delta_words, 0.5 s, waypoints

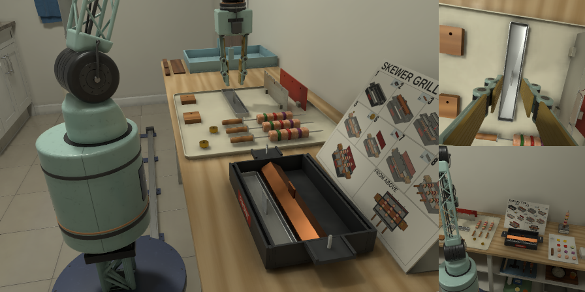R 42 376 1294, 0 100 0, 98 0 18, 40. Base. Camera 482, -1 45 89, 100 3 0

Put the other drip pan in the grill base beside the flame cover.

R right 1 down 40 near 1 tipaway 0 close 23 B500500500
